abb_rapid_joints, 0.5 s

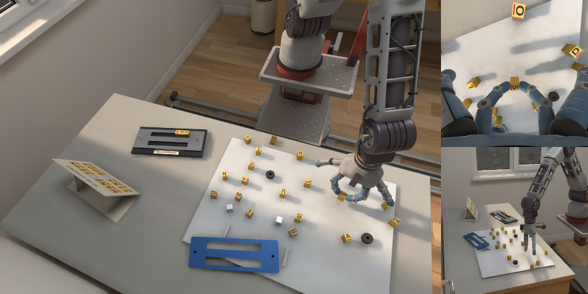R joints -28 36 107 0 38 -46, 766 254 61, 0 -1 -100, 28 96 -1, 126, tips 18 -98 131, 18 104 128, -18 15 149, -18 -15 149. Torso joints 386. Camera 1184 109 758, -50 -29 -82, -39 92 -8
MoveAbsJ [-28.2,35.8,106.8,-0.3,37.7,-45.5], vmax, fine, tool0;
g_MoveTo 126.1;
Set_thumb [18.4,-98.3,130.6];
Set_index [18.4,103.5,128.0];
Set_middle [-18.4,14.6,149.3];
Set_ring [-18.4,-15.0,149.4];
Set_torso [386.3];

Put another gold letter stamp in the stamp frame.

MoveAbsJ [-20.3,30.1,112.6,0.1,37.6,-18.4], vmax, fine, tool0;
Set_index [18.4,103.5,128.6];
Set_middle [-18.4,3.6,145.8];
Set_ring [-18.4,-4.0,145.9];
